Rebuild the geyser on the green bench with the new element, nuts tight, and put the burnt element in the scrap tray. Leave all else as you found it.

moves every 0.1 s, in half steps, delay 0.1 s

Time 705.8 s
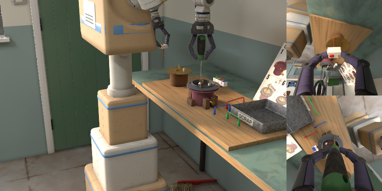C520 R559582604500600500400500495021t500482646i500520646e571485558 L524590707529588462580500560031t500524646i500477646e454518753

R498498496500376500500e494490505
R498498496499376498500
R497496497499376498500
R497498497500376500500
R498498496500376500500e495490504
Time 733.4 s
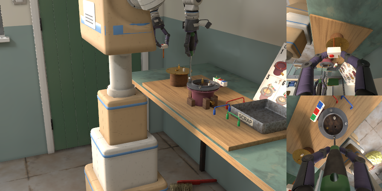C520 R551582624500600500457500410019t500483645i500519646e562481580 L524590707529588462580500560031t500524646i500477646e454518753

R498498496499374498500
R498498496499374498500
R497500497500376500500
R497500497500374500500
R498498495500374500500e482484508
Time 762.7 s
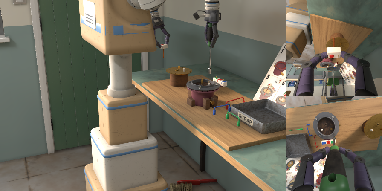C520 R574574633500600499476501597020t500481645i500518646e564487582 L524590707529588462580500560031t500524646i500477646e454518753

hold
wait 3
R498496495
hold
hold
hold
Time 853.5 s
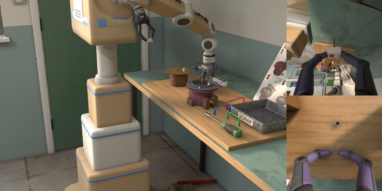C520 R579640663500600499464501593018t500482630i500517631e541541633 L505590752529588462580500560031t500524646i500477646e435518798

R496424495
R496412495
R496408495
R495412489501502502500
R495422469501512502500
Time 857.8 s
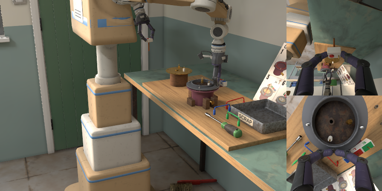C520 R579616613501600500537500593004t500488630i500509631e554520573 L505590752529588462580500560031t500524646i500477646e435518798

hold
Rt500506497i500492496
Ri500491495
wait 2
R497492499
R497484499
R498468501
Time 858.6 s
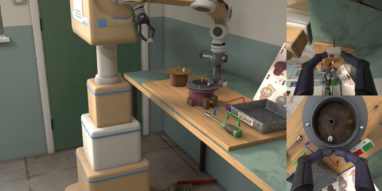C520 R579615613501600500537500593004t500488630i500509631e554520573 L505590752529588462580500560031t500524646i500477646e435518798

R496460511500496500500
R492468545500480500500e514476540
R487484583500462500500e520488572
R485494608498450501500e518496597
R483498613498448501500e513502606
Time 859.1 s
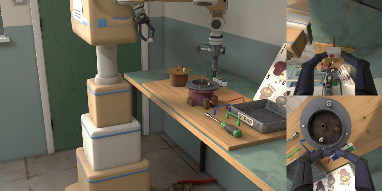C520 R578609625501600500520500598004t500488630i500509631e556516579 L505590752529588462580500560031t500524646i500477646e435518798

R483500613500448500500e508502610
R483500613502448499500e499500610
R484510606502448499500
R486520599502448499500
R489544569500466500500
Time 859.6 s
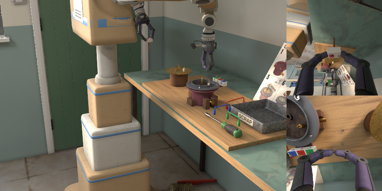C520 R574611654500600500473500596004t500488630i500509631e557517606 L505590752529588462580500560031t500524646i500477646e435518798

R493566538500486500500
R497582512
R498584501
R499580494
R499568494
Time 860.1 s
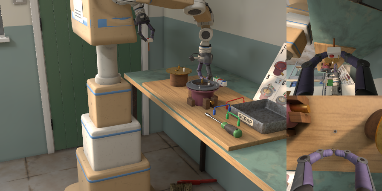C520 R573630662499600499463500593004t500488630i500509631e551528621 L505590752529588462580500560031t500524646i500477646e435518798

R500548496
R498528496
R498514496501500497500
hold
hold
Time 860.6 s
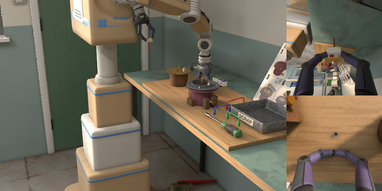C520 R573640662500600500463500593004t500488630i500509631e547537625 L505590752529588462580500560031t500524646i500477646e435518798

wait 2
Rt500505497i500493496
Rt500502499i500498499
Rt500499500i500501500
Rt500496500i500503500
Rt500494500i500506500
Ri500508500
Ri500506500
hold
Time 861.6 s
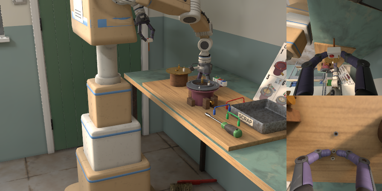C520 R573640662501600500463500593014t500483630i500514631e547537625 L505590752529588462580500560031t500524646i500477646e435518798

hold
hold
R498492496
R498470496
R496442495
R496418495
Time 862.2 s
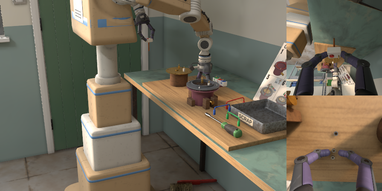C520 R573638662501600500463500593018t500482630i500517631e548536624 L505590752529588462580500560031t500524646i500477646e435518798

R498408495e522434481
R498404495
R493408490501504502500
R477426464499520503500
R459446435499538503500
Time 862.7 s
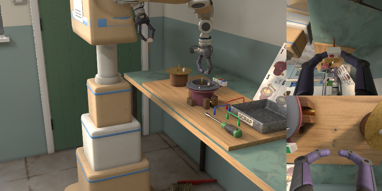C520 R573616661501600501464500593018t500482630i500517631e554520616 L505590752529588461580500560031t500524646i500477646e435517798

R444470405500554500500e517472402
R434488389501564502500
R428498385500568504500
R430498389500566504500
R443498409499554503500e490498419
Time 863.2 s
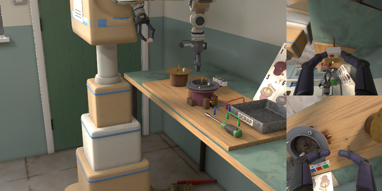C520 R559608639501600501509499600018t500482630i500517631e558515591 L505590752529588461580500560031t500524646i500477646e435518798

R457498429499542503500e490488445
R475500459499524503500e497486473
hold
hold
R497498499
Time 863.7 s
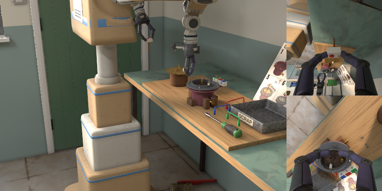C520 R550608624500600500539499592018t500482630i500517631e555514578 L505590752529588462580500560031t500524646i500477646e435518798

R497498497500498500500
R497504497500488500500
R499510498500474500500
R500516500500464500500
R500516500500462500500
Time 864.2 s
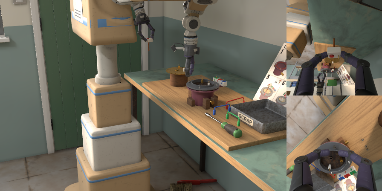C520 R550610624500600500531500595018t500482630i500517631e556514578 L505590752529588462580500560031t500524646i500477646e435518798

R498516501500464500500
R497516499500466500500
R499516498500476500500
R499516498
R499510498
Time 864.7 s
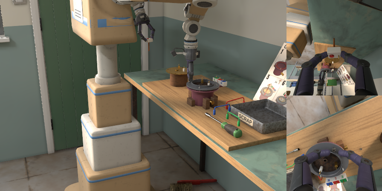C520 R551614625500600500501500600018t500482630i500517631e556517579 L505590752529588462580500560031t500524646i500477646e435518798

hold
R499498498499500498500
Rt500506500i500495500
hold
Rt500505500i500495500
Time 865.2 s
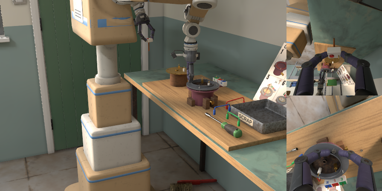C520 R551616625500600499500501600016t500483630i500517631e556518580 L505590752529588462580500560031t500524646i500477646e435518798

Rt500503500i500494500
Rt500503500i500495500
Rt500503500i500495500
Rt500499499i500499499
Rt500501498i500496497
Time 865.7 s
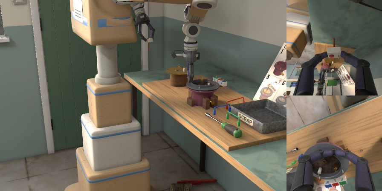C520 R551616625500600499500501600004t500489631i500510632e556518580 L505590752529588462580500560031t500524646i500477646e435518798

Rt500503497i500493496
Rt500505497i500492495
hold
Rt500506497i500491495
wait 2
R497492497
R497482499
R499466503
R505458511500496500500t500504498i500494497
R519470542500486500500
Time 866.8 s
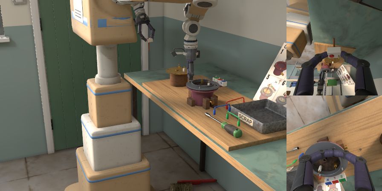C520 R551613625500600500500500600000t500492628i500505628e556516580 L505590752529588462580500560031t500524646i500477646e435518798

R526486558500482500500i500495498
R518496540500488500500i500494497
Rt500504498i500494497
hold
Rt500502499i500496499
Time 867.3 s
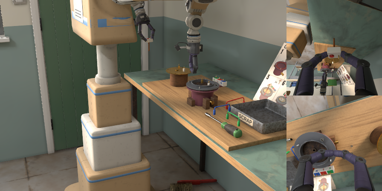C520 R555609634500600499491501600000t500492629i500504629e557514587 L506590752529588461580500560031t500524646i500477646e435518798

R499498498t500500499i500499499
Rt500495500i500506500
Rt500491501i500512501
Rt500491501i500512501
hold
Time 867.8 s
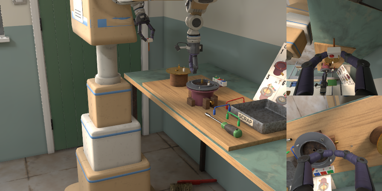C520 R555609634500600500491500600005t500487629i500509629e557514587 L505590752529588462580500560031t500524646i500477646e435518798

Rt500498501
hold
Rt500501500
R496496491500510500500
R492496482500522500500
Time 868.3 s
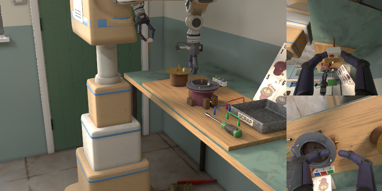C520 R555609634500600500491500600018t500482630i500517630e557514587 L505590752529588462580500560031t500524646i500477646e435518798

R487496475500532500500
R487496475500534500500
R486496474502536499500
R488496475502536499500
R488496473500536500500
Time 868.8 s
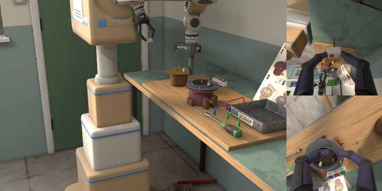C520 R552609628501600500520500598018t500483630i500517630e556515582 L505590752529588462580500560031t500524646i500477646e435518798

R488496475501532502500
R490498483501522502500
R494498492500510500500
hold
hold
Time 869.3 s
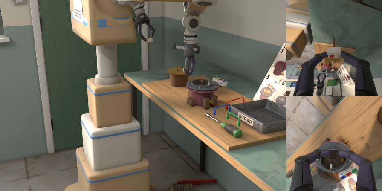C520 R550608624500600500539500592018t500483630i500517630e555516577 L505590752529588462580500560031t500524646i500477646e435518798

R500504500500486500500
R500512500500472500500
R498516501500464500500
R497516499500464500500e502502510
R497516499500464500500
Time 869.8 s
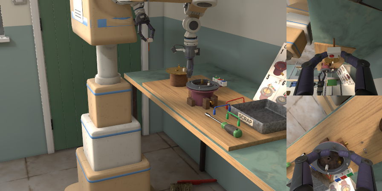C520 R551611625500600500521500598018t500483630i500517630e555517578 L505590752529588462580500560031t500524646i500477646e435518798

R500514500500466500500
R497516499500478500500
R497516499500488500500
R497510499
R499502498
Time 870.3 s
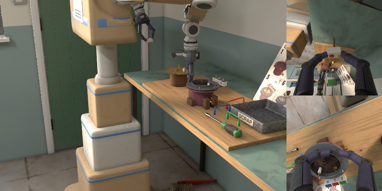C520 R550616625500600500500500600018t500483630i500517630e556518579 L505590752529588462580500560031t500524646i500477646e435518798

hold
Rt500505500i500496500
hold
Ri500496500
Rt500503500i500496500
Rt500503500i500496500
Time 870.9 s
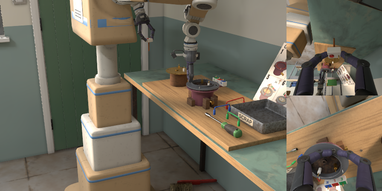C520 R550616625500600500500500600010t500487630i500514630e556519580 L505590752529588462580500560031t500524646i500477646e435518798

Rt500498500i500496500
Ri500495501
hold
Ri500495500
Rt500502499i500498498
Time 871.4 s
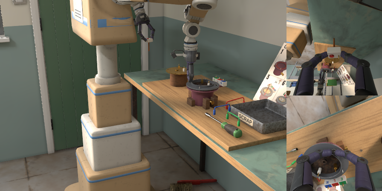C520 R551616625500600500500500600006t500486630i500509631e556519580 L505590752529588462580500560031t500524646i500477646e435518798

Rt500505498i500495496
Rt500506497i500493494
hold
Rt500506498i500491495
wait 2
Rt500505497i500491494
R499500498500506500500
R499500498500530500500
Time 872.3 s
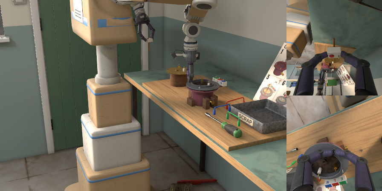C520 R550616625500600500500500600004t500488630i500509631e556519579 L505590752529588462580500560031t500524646i500477646e435518798

R499498498502556499500
R499498498502570499500
R497498499500568500500
R497498499500546500500
R497498499500514500500
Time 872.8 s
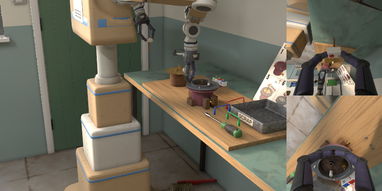C520 R551616625500600500547500588004t500488630i500509631e555520579 L505590752529588462580500560031t500524646i500477646e435518798

R497498499500478500500
R497498499500454500500e502490505
R497498499500442500500
R497498499500438500500
R497498499500438500500
